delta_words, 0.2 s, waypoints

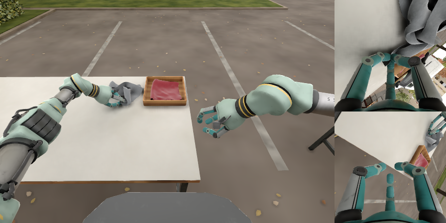R 136 427 362, -49 81 32, -7 -40 91, 24, tips 0 -20 146, 17 10 146, -18 10 147. L -247 555 630, 53 74 42, -25 -33 91, 0, tips 0 8 145, 8 -3 145, -8 -3 145. Base. Head 0 45. Camera 1397, 0 71 70, 100 0 0

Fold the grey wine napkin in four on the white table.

R right 0 tipaway 0 close 1t500500500i500500500m500500500 L left 1 up 11 near 1 cw 1 close 1t500493496i489505494m511505494 B500501500 E500500
